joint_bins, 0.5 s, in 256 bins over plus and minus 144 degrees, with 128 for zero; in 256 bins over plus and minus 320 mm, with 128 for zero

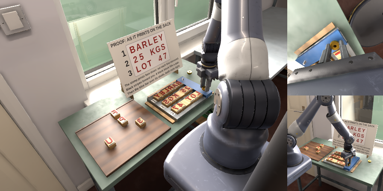R joints 46 50 97 1 32 61, 348 -301 56, 1 0 -100, -95 32 0, 25. Torso joints 507. Base. Camera -56 364 621, 63 -46 -63, -64 -77 -8

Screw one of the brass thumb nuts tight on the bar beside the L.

128 128 128 128 128 183 34 128 128 128 128
